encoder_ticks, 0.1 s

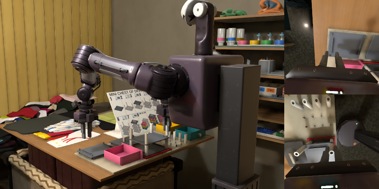R joints 113 38 -118 129 -69 6 87, 356 -134 125, 0 0 -100, -100 0 0, 15. L joints 109 30 -126 81 -66 20 -40, 566 216 117, 0 0 -100, 0 -100 0, 22. Torso joints 784. Base. Camera -620 990 554, 71 -69 -17, -70 -72 0
3332,2485,704,3514,1268,2111,3040,15,3286,2386,609,2964,1298,2277,1589,22,784,0,0,2048

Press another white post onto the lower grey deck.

3320,2481,699,3510,1274,2097,3038,0,3286,2386,609,2964,1298,2277,1589,22,784,0,0,2048
